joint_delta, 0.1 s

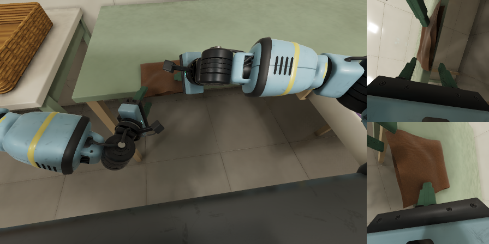R joints 114 33 -90 107 39 -57 -11, 622 -48 820, 67 35 -66, 70 0 72, 0. L joints 121 29 -125 122 -19 -79 31, 561 67 798, 94 -29 -17, -18 -1 -98, 56. Torso joints 293. Base. Head -8 58. Camera 216 -10 1179, 52 -7 -85, -14 -99 0

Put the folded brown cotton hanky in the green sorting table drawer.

R499500499499503500499500 L502501503493503510500500 B500500500 E500500
